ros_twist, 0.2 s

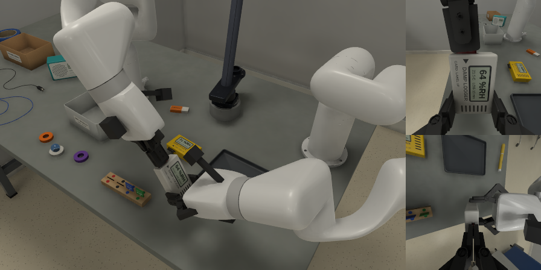R 430 20 202, 0 50 -87, 18 85 49, 1. L 432 80 119, -17 -86 -48, -98 20 0, 54. Camera 826 313 679, -68 -32 -66, -42 91 -1

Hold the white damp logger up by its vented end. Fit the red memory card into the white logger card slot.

right_twist: {linear: {x: 0.000, y: -0.003, z: 0.000}, angular: {x: 0.00, y: 0.00, z: 0.00}}
right_gripper: {position: 0.000}
left_twist: {linear: {x: 0.000, y: 0.000, z: 0.000}, angular: {x: 0.00, y: 0.00, z: 0.00}}
left_gripper: {position: 0.045}
